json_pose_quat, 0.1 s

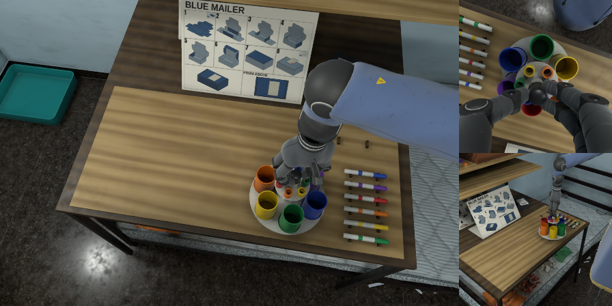R 606 -365 996, 1 0 -100, -9 100 0, 16, tips 0 -20 177, 15 19 178, -15 19 178. Base. Camera 268 -207 1797, 44 1 -90, 0 -100 -1
{"arm": {"position": [0.606, -0.365, 0.996], "rotation": [0.003, -0.043, 0.999, 0.001], "gripper": 0.016, "thumb": [0.000, -0.020, 0.177], "index": [0.015, 0.019, 0.178], "middle": [-0.015, 0.019, 0.178]}, "base": [0.000, 0.000, 0.000]}

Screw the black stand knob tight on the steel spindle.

{"arm": {"position": [0.606, -0.364, 0.996], "rotation": [0.003, 0.157, 0.988, 0.005], "gripper": 0.002, "thumb": [0.000, -0.008, 0.172], "index": [0.015, 0.010, 0.175], "middle": [-0.015, 0.012, 0.175]}}
